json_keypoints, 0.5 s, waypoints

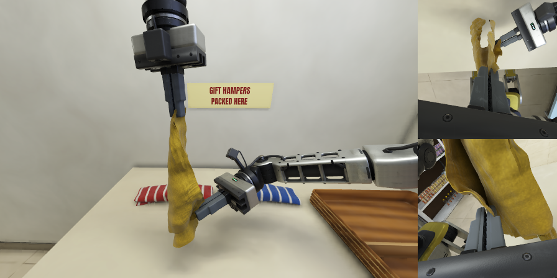R 369 19 187, -49 85 -21, 87 43 -25, 2. L 397 59 407, -5 -5 -100, -27 -96 6, 2. Base. Head 0 20. Camera 133 0 447, 94 0 -34, 0 -100 0
{"right": {"points": [426.9, -83.4, 212.2, 359.2, 13.8, 190.1, 378.1, 23.2, 184.6]}, "left": {"points": [403.6, 65.3, 526.9, 394.3, 48.7, 407.9, 400.3, 69.6, 406.5]}, "base": [0.0, 0.0, 0.000], "head": [-0.001, 0.351]}

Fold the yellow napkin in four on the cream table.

{"right": {"points": [412.9, -104.6, 221.9, 355.0, -2.1, 197.0, 373.2, 6.1, 196.1]}, "left": {"points": [403.5, 65.2, 526.9, 394.5, 49.5, 407.9, 400.0, 68.7, 406.6]}}
